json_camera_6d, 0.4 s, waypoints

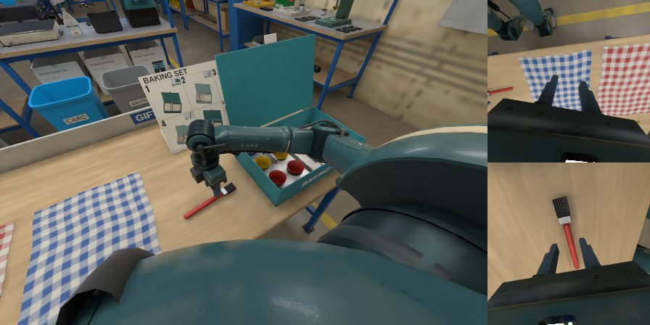R -98 79 568, -1 66 75, 62 59 -52, 40. L -390 223 212, 1 66 75, -98 16 -13, 41. Base. Head -31 49. Camera 549, 0 -66 -75
{"right": {"position": [-0.098, 0.079, 0.568], "rotation": [0.785, -0.462, 0.413, 0.620, 0.591, -0.516], "gripper": 0.040}, "left": {"position": [-0.390, 0.223, 0.212], "rotation": [0.207, 0.737, -0.643, -0.978, 0.163, -0.129], "gripper": 0.041}, "base": [0.000, 0.000, 0.000], "head": [-0.549, 0.850]}

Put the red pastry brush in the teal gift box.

{"right": {"position": [-0.098, 0.091, 0.582], "rotation": [0.790, -0.458, 0.407, 0.613, 0.596, -0.519], "gripper": 0.040}, "left": {"position": [-0.390, 0.223, 0.212], "rotation": [0.208, 0.737, -0.643, -0.978, 0.164, -0.128], "gripper": 0.041}, "base": [0.000, 0.000, 0.000], "head": [-0.546, 0.850]}
